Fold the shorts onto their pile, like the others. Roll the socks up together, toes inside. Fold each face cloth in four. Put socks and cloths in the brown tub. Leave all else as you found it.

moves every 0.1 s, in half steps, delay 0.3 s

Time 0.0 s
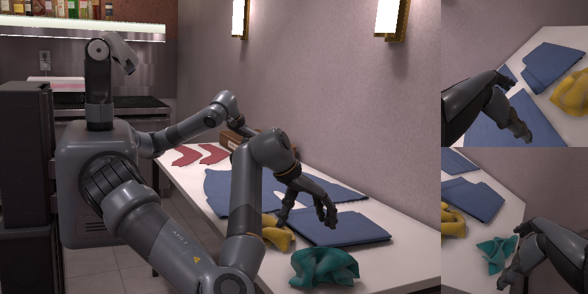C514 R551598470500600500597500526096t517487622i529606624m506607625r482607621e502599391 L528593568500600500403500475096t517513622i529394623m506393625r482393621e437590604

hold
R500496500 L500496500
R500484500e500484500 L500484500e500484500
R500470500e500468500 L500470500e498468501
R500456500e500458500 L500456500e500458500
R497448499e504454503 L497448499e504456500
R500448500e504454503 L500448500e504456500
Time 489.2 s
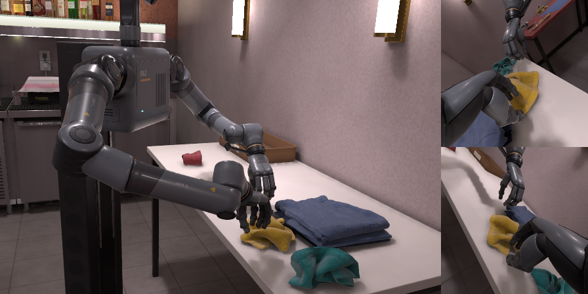C514 R524618502510599512563484576022t517529623i525566624m506568625r486567621e426554449 L533617554504599487471514595032t517476623i526428624m506428624r485429621e485568664

Ri500501500 L497498499t500503500i500501500m500502500
Lt500502500
hold
L503500501
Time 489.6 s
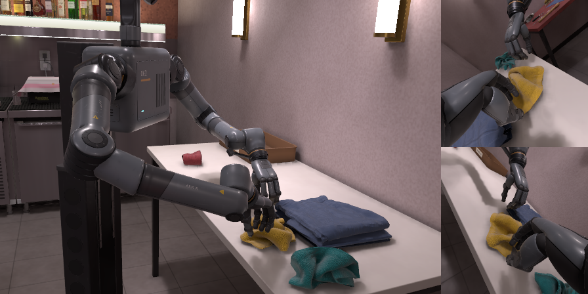C514 R526621505509599511562486577021t517528623i525565624m506566624r486567621e430556451 L535620553504599489466512593029t517474624i526429624m506429624r485429621e485571661

hold
hold
L500500500
hold
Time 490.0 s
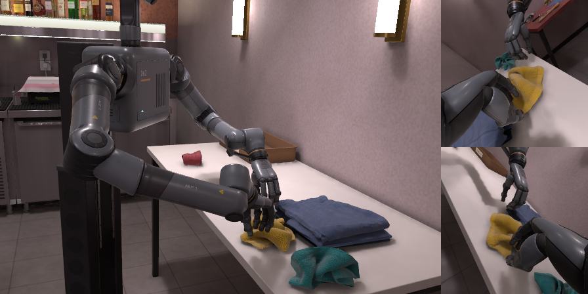C514 R526621505509599511562486577022t517528624i525566625m506566625r486567621e430556451 L536620553504599489466512593029t517476623i526430624m506430625r485429621e485571661

hold
R501520502498498501500 L502516495
R503538505 L504530491
R505540506498500501500 L506534490503500501500
R508532507496500502500 L506530490
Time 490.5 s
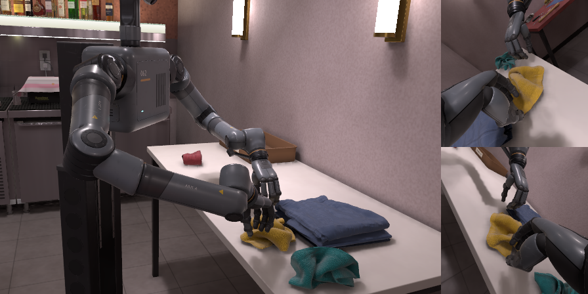C514 R526622505509599511562486577022t517528624i525566625m506566625r486567621e430556451 L536621553504599489466512593030t517476623i526430624m506430625r485429621e485571661

R508524512 L504526494503500501500
R508518512498500501500 L502524495503500501500
R509514513499500503500 L501520497503500501500
R510512511497500504500 L501518497503500501500
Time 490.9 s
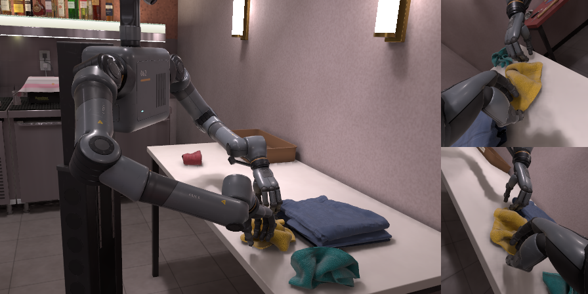C514 R527630506507599509562488578022t517528624i525566625m506566625r486567621e432559453 L537628551504599490466511593030t517476623i526430624m506430625r485429621e485574657

R507510510 L501514497503500501500
R505506506498500501500 L500510500503500501500
R503504505 L500504500
L500502500
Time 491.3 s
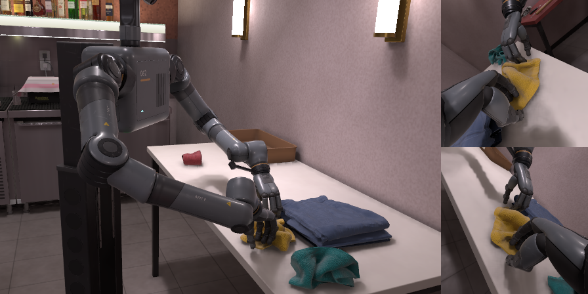C514 R529633509506600508562490578022t517528624i525566625m506566625r486567621e436561455 L537632550503600492466508594030t517476623i526430624m506430625r485429621e486575655

R500500500
hold
hold
R500502500 L500502500
R500504500
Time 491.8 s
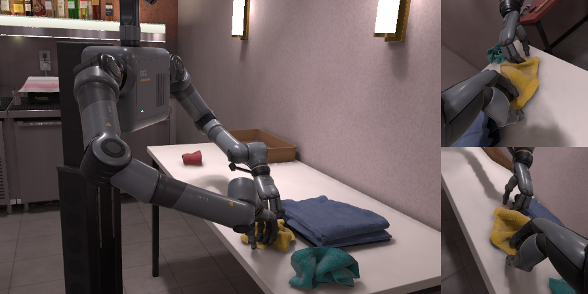C514 R530634509505600507562491578022t517528624i525566625m506566624r486567621e437561456 L537633550503600493466507594030t517476623i526430624m506430625r485429621e486575654

R501506502 L500504500
R501506502
R500506500 L500504500
R500508500m500501500 Li500499501
R500506500498502501500 L500504500
